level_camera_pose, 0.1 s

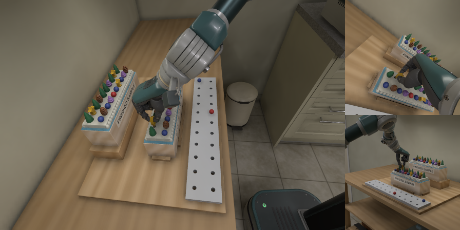R -95 368 316, -3 100 1, -98 -4 20, 0, tips 15 37 124, 16 57 126, 7 45 63, -10 42 56, -22 42 51. Camera 518, -7 75 66, 100 10 0
R476592329497600501402496520000t500500500i500500500m500500500r500500500l500500500

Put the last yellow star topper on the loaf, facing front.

R477594329494600502402494520000t501511496i501489496l501500500
